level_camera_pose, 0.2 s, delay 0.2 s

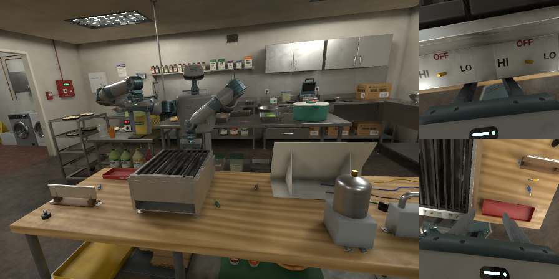R -388 245 1099, 0 100 -1, -98 0 18, 81. L -137 499 1190, -3 99 -16, -98 0 20, 66. Base. Camera 553, -2 27 96, 100 6 0
R403561525500600499402500518081 L466625547497599484402500520066 B500500500

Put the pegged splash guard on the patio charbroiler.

R389566517491600501411492544040 L467610553497599484402500520066
